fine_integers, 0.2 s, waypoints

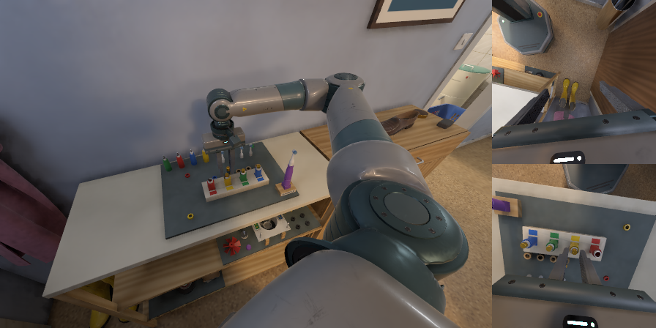R 500 -335 104, 0 0 -100, 41 91 0, 28. L 471 479 257, 0 0 -100, 0 100 0, 128. Base. Head -44 44. Camera 113 -57 599, 51 -50 -70, -70 -72 0
50024,-33455,10386,6561,30695,53,2784,47055,47929,25652,10,-31397,17,12800,0,0,0,-7696,7690

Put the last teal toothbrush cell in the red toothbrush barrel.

54335,-37320,9553,6431,30722,61,2784,47060,47899,25686,10,-31408,12,12800,19,85,12,-7694,7689
